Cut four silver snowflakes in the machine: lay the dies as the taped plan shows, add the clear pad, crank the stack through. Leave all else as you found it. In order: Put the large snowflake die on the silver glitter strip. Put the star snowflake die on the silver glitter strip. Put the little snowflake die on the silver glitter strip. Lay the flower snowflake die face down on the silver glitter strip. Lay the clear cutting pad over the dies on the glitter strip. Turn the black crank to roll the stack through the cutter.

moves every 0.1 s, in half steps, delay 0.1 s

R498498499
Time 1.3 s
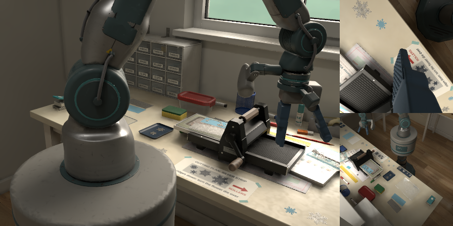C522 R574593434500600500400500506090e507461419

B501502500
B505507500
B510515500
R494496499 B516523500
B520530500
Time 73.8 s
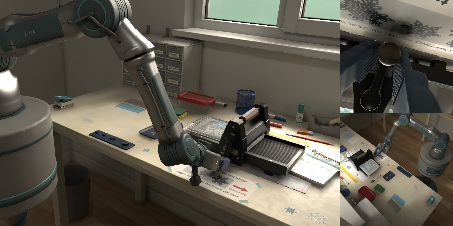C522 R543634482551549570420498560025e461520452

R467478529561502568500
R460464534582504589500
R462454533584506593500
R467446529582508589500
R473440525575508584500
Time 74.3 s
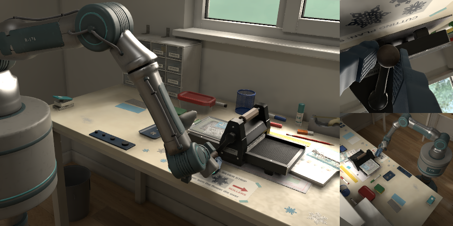C522 R536629487531534589440435546026e463529448

R480434519569510579500
R488432512567510578500
R497432505564512579500
R504434500562512580500
R513436495560512579500
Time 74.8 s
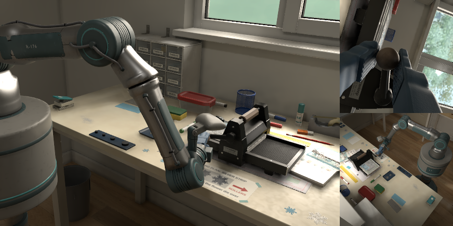C522 R532614490527500596504400498025e464536446

R520440490559512581500
R528446482562510589500
R534452479567510598500
R539464474570508604500
R542472471569508608500
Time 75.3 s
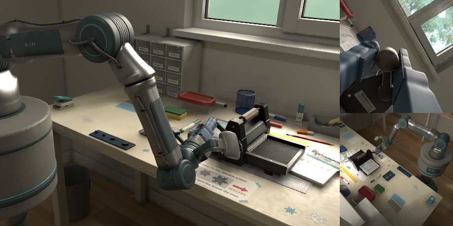C522 R537601486544479587566441453025e463533446

R543482469569504608500
R547490465566502604510
R558500457546500577508
R569508446518500542500
R569516448497498516500
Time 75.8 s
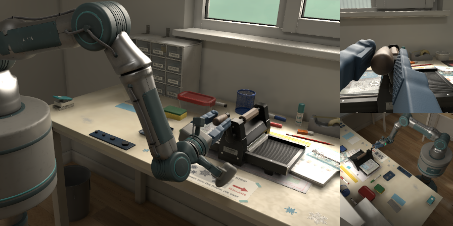C522 R548598478563483576576536445037e462527446

R566530449488498507500
R556550456480498504500
R543552461477498498500
R517508477455506474500
R495454491428516446500
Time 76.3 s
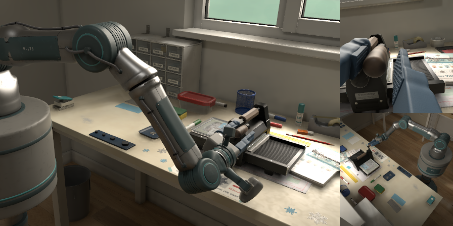C522 R563604468560494580575537446037e463540442

R488418501411510425500
R495418506410494418500
R505442509416482416500
R508460506423476415500
R507498503428478413500
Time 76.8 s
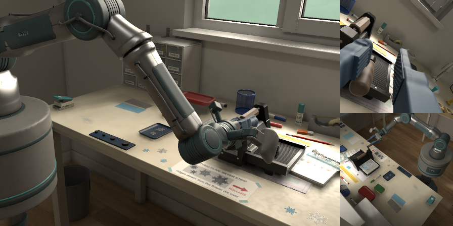C522 R563591467563508578571452448034e458520444

R507538499433482413500
R504570502432482415500
R500586504427480419500
R487594514421476423500
R472598522417470428500
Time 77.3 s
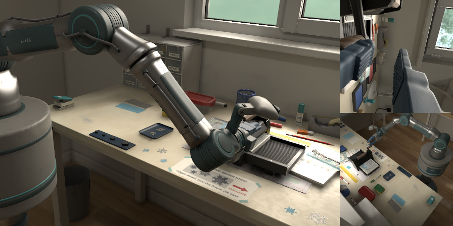C522 R565599468556513582516401505031e461530443

R452600531413466430500
R437602535413462432500
R423592546420458431500
R417584549428458433500
R422574549431460434500
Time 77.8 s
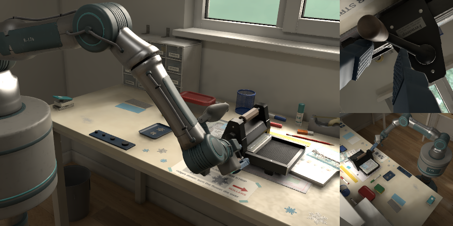C522 R554621475548538579449439561033e462527447

R429564544434468438467
R453542529454478461500
R479522512480490486500
R496504498
hold
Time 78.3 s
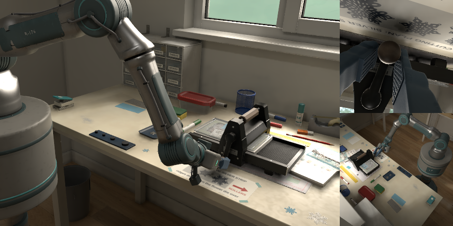C522 R543633482551549570420497560025e461520452

R498504499499500502500
hold
hold
R482494514530500534500
R468482527560502566500
R458468533580504589500
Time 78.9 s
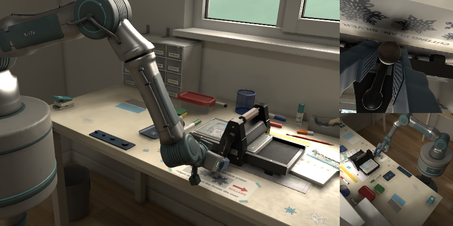C522 R541632483545548576421481559026e462521451

R458456533584506593500
R461446530583508592500
R468438527576510587500
R477434520570510582500
R484432515567510578500
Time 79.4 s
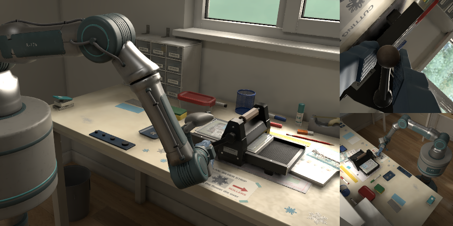C522 R533622489525516595470407523025e463533447

R494432508564512579500
R502432501564512581500
R511434496563512583500
R519436489560512584500
R526442483564510590500
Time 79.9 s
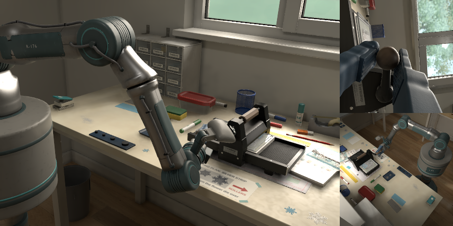C522 R534608489534487593536410475025e464535446

R533450478568510599500
R538456476570508604500
R541464473571508608500
R545474470569504608500
R547490467568502605510
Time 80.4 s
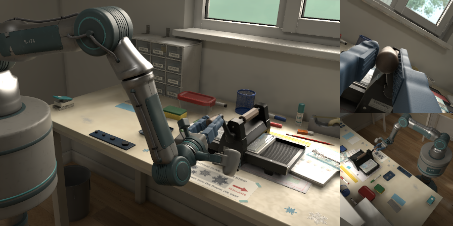C522 R542598483556479580580490441025e462530447

R557500458546500577509
R569510448520500542500
R569516446499498517500
R565528447489498508500
R557548454483498503500
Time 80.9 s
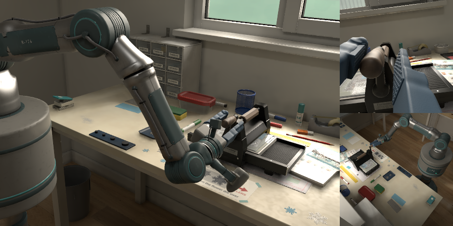C522 R556598473562488578575540447039e462530445

R545554461477500498500
R517508477455508474500
R494452493428516446500
R487418500413510426500
R493418506411494421500
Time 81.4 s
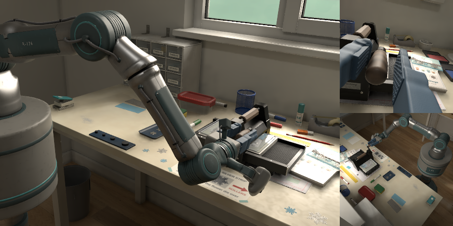C522 R563599467565502576576501435034e461532443

R504444506417482419500
R510462507423474415500
R509500504428476413500
R507536499434482411500
R503570499434484414500
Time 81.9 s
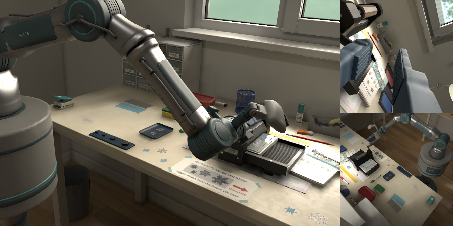C522 R564590468558510581549416476033e459521444

R500586504428482418500
R487594514420476425500
R472596522414470429500
R451594530413466432500
R434592542414462433500
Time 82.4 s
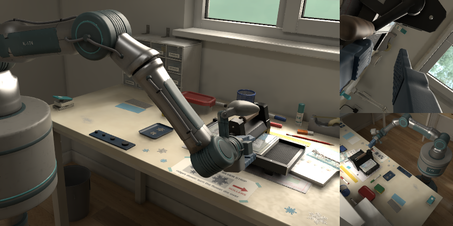C522 R562611470552526582482410540034e462531444

R424584548421458432500
R418582552428456433500
R422572549433460435500
R430562545436466439466
R455540530453478458500
